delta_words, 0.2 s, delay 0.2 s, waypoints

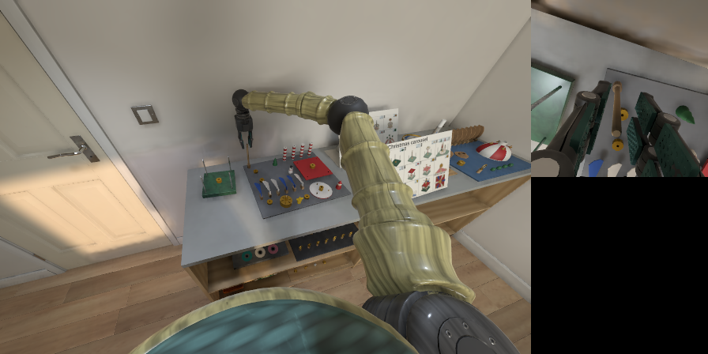R -106 518 839, 2 100 -1, 96 -1 29, 30. Base. Head -21 42. Camera 1488, 0 68 74, 100 0 0

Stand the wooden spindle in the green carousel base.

R right 1 down 20 tipleft 1
